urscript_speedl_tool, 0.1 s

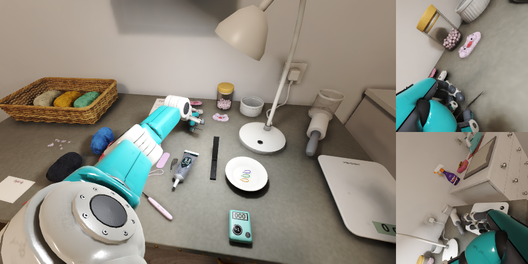R 272 140 55, -25 -10 96, 86 43 27, 63, tips 10 -8 81, 14 69 82, 3 70 83, -8 70 80, -19 69 68. L -12 400 494, 7 100 2, -37 5 -93, 6, tips 11 -20 71, 12 -43 73, 4 -29 49, -7 -26 44, -14 -26 39. Camera 399, 0 65 76, 100 0 0

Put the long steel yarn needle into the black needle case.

speedl(in_tool([0.000, 0.000, 0.000, 0.00, 0.00, 0.00]), a=5) # right
rq_move(0) # right
set_thumb([0.000, 0.000, 0.000]) # right
set_index([0.000, 0.000, 0.000]) # right
set_middle([0.000, 0.000, 0.000]) # right
set_ring([0.000, 0.000, 0.000]) # right
set_little([0.000, 0.000, 0.000]) # right
speedl(in_tool([0.002, -0.004, -0.008, 0.00, 0.00, 0.00]), a=5) # left
rq_move(226) # left
set_thumb([0.007, 0.008, 0.011]) # left
set_index([0.000, 0.000, 0.000]) # left
set_middle([0.000, 0.000, 0.000]) # left
set_ring([0.000, 0.000, 0.000]) # left
set_little([0.000, 0.000, 0.000]) # left
